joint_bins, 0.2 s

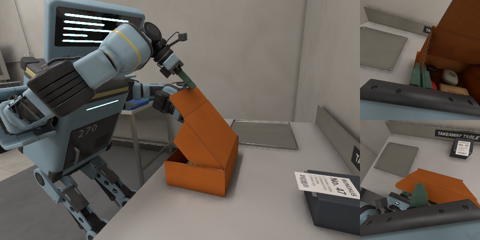R joints 138 12 -71 94 -106 87 51, 554 56 295, 55 32 -77, 51 -86 1, 0. L joints 116 40 -87 130 -162 92 89, 569 137 136, 91 2 -41, 2 -100 1, 2. Torso joints 313. Base. Camera 794 -556 376, -42 86 -30, 91 41 -8

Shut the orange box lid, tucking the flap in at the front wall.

124 132 126 149 124 129 144 1 128 128 128 128 128 128 128 0 128 128 128 128
